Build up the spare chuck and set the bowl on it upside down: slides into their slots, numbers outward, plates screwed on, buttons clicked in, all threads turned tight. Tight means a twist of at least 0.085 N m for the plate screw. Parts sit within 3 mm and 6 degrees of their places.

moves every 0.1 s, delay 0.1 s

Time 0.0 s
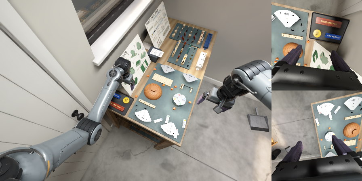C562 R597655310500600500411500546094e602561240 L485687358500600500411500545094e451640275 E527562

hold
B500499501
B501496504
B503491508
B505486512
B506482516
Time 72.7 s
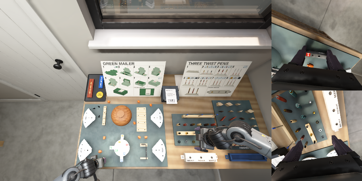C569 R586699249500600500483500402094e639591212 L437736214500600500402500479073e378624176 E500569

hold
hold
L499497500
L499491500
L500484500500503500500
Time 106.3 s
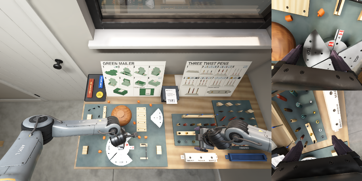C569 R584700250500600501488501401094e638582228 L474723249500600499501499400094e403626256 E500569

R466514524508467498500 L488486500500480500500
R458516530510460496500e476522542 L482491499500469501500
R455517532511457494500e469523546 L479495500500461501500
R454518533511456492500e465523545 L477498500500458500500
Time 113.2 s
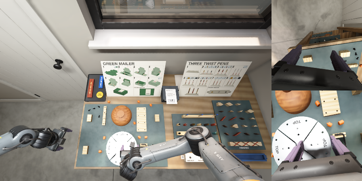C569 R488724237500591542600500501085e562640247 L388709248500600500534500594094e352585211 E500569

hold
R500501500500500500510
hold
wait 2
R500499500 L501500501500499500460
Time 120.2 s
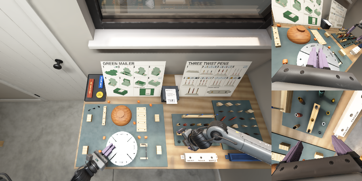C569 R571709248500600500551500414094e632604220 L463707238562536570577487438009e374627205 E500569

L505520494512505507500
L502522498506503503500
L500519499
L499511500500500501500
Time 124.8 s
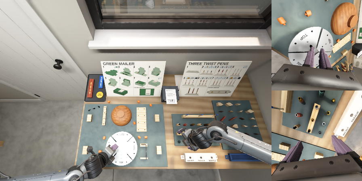C569 R571710248500600500551500414094e632605220 L464714236528591532543458580020e370622207 E500569

L500500500484458490500
L500500499485457490500
L500500499485457491500
L500500500486457492500
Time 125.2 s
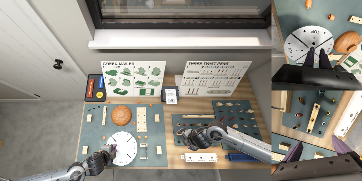C569 R571710248500600500551500414094e632605220 L464714236524594526480478595020e372624201 E500569

L500500500486457493500
L500500499487457493500
L499500500488456494500e511508480
L500500499488456495500
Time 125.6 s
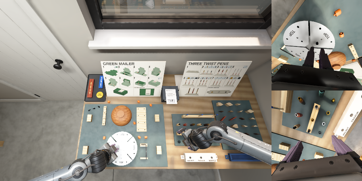C569 R571710249500600500551500414094e632604220 L464714236519596521424501565020e376628193 E500569

L500499500488456495500
L500500499489455495500
L500500500490455496500
L500500500491455498500
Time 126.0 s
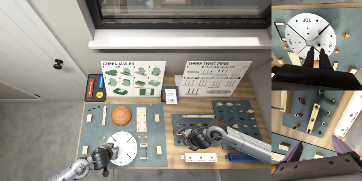C569 R571710248500600500551500414094e632605220 L464713236514598515401514501020e387633177 E500569

L499500500491455498500
L499499500492455499500
L500499500493455500500
L500499501494455500500
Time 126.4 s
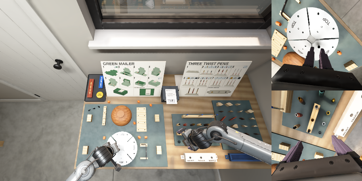C569 R571710248500600500551500414094e632605220 L464713236508599509424512436020e401636166 E500569

L499500500494455500500
L499500499494456501500
L500500500495457502500
L500502501496464503500
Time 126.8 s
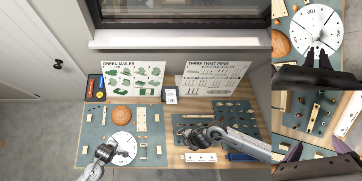C569 R571710248500600500551500414094e632605220 L464713235503600503482504402020e407639167 E500569

L499505500497473502500
L499511500499484501500e505503501
L500515499500494501500
L500510500500499500500
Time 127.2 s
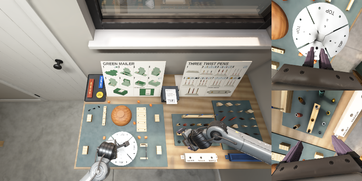C569 R571710248500600500551500414094e632605220 L464717235500600500517500401020e409641169 E500569

hold
L500500500
hold
L500501500
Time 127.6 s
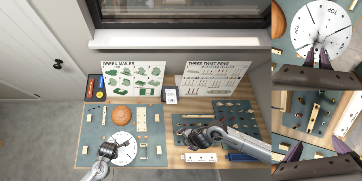C569 R571709249500600500551500414094e632604220 L464718235500600500517500402020e410640168 E500569

L499504500
L498507500
L499508499
L500508499
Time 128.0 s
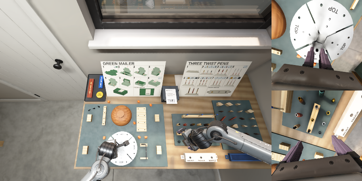C569 R571709249500600500551500414094e632604220 L463720235500600500517500402020e412640167 E500569

hold
L500501501
hold
L500500500500500501480
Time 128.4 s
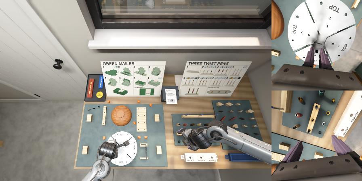C569 R571709249500600500551500414094e632604220 L463722235500600500517500401020e413640166 E500569

hold
L499500500500500500500
hold
hold
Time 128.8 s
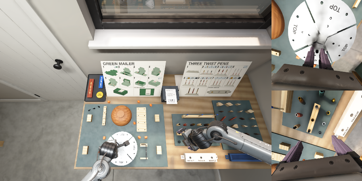C569 R571709248500600500551500414094e632604220 L463722235500600500517500402009e413640167 E500569

hold
L500500501500512500500
L500500501500534500500
L500501501501550500500
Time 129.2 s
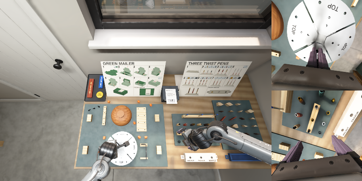C569 R571709248500600500551500414094e632604220 L463722235500600500503500400008e410640168 E500569

L500501501500555500500
L500501501500555500500
L500501501500554500500
L500501501500555500500
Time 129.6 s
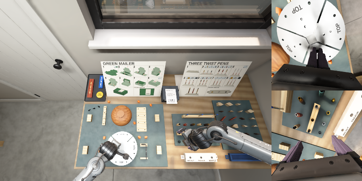C569 R571709248500600500551500414094e632604220 L463722235500600500429500430008e405640172 E500569

L500501500500555500500e488501516
L500501500500555500500
L500501500500555500500
L500501500500555500500
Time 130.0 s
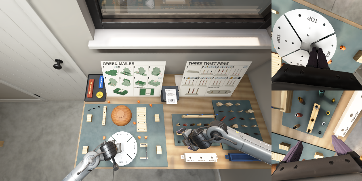C569 R571709249500600500551500414094e632604220 L463722235500600500400500505008e400640178 E500569

L500501500500555500500
L500501500500555500500e489502529
L500501500500555500500
L500501500500555500500
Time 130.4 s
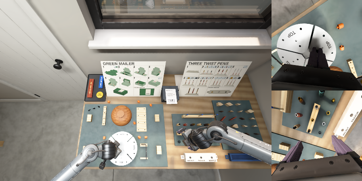C569 R571709249500600500551500414094e632604220 L463722235500600500437500578008e395641190 E500569

L500501500500555500500
L500501500500555500500
L500501500500554500500
L500501500500554500500
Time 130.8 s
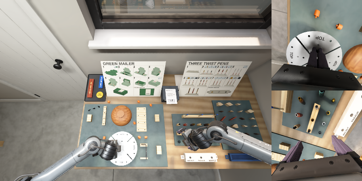C569 R571709249500600500551500414094e632604220 L463722235500600500515500599008e391640206 E500569

L500501500500555500500
L500501500500555500500
L500501500500555500500
L500501500500555500500
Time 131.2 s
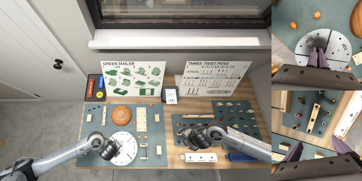C569 R571709249500600500551500414094e632604220 L463722235500600499584500555008e389636221 E500569

L500501500500554500500
L500501500500554500500
L500501500500555500500
L500501500500555500500
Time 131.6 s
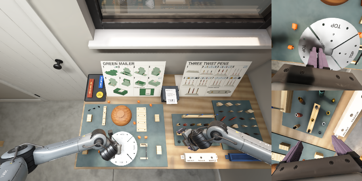C569 R571709249500600500551500414094e632604220 L463722235500600500597500475008e389632233 E500569

L500501500500555500500
L500501500500554500500
L500501500500554500500
L501501500500555500500
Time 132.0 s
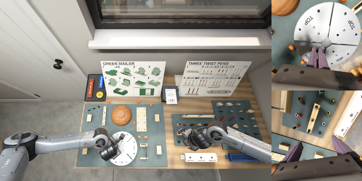C569 R571709249500600500551500414094e632604220 L463722235500600500547500412008e391628244 E500569

L501501500500555500500
L501501500500554500500
L501501500500551500500
L501501500500539500500
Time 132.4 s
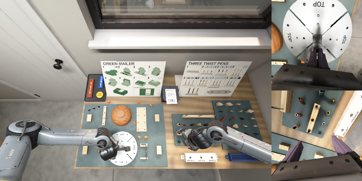C569 R571709248500600500551500414094e632604220 L463722235500600501467500406008e395622254 E500569

L501501500500518500500
hold
hold
L500501500500500500512
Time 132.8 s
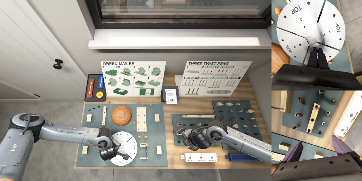C569 R571709248500600500551500414094e632604220 L463722235500600500444500417008e396621257 E500569

hold
L501501500500499500500
L501501500
L501500499500495499500
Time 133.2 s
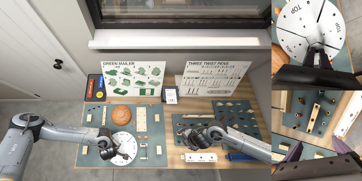C569 R571709249500600500551500414094e632604220 L463722236500600500444500417020e396621257 E500569

L501500500500476500500
L501500500500456500500
L501500500500447500500
L499500500500446500500
